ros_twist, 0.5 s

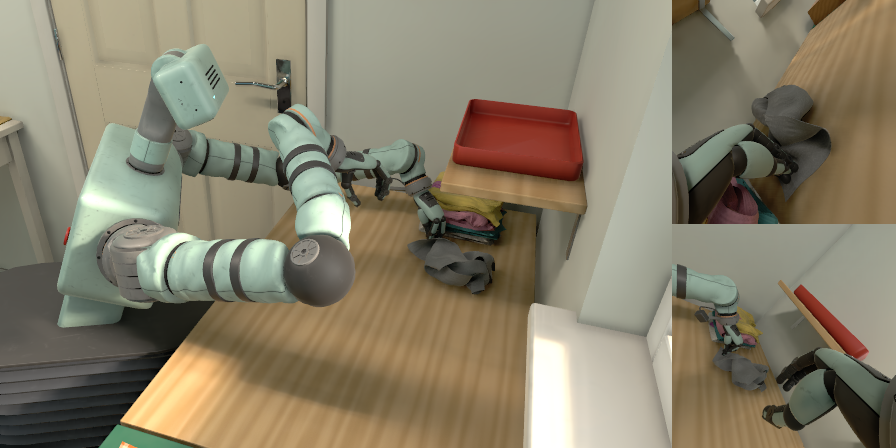R 529 -100 230, 25 4 -97, 96 12 25, 30, tips 12 18 104, 18 61 105, 3 61 105. L 731 56 12, 4 -7 -100, -48 87 -8, 0, tips 11 -44 103, 18 -41 105, 3 -37 104. Base. Camera 279 -980 723, 18 84 -52, 98 -20 2

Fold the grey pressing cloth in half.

right_twist: {linear: {x: 0.000, y: 0.000, z: 0.000}, angular: {x: 0.00, y: 0.00, z: 0.00}}
right_gripper: {position: 0.030}
right_thumb: {thumb_x: 0.000, thumb_y: 0.000, thumb_z: 0.000}
right_index: {index_x: 0.000, index_y: 0.000, index_z: 0.000}
right_middle: {middle_x: 0.000, middle_y: 0.000, middle_z: 0.000}
left_twist: {linear: {x: -0.041, y: 0.023, z: -0.001}, angular: {x: -0.01, y: -0.02, z: 0.25}}
left_gripper: {position: 0.000}
left_thumb: {thumb_x: 0.000, thumb_y: 0.000, thumb_z: 0.000}
left_index: {index_x: 0.000, index_y: 0.000, index_z: 0.000}
left_middle: {middle_x: 0.000, middle_y: 0.000, middle_z: 0.000}
cmd_vel: {linear: {x: 0.000, y: 0.000}, angular: {z: 0.000}}
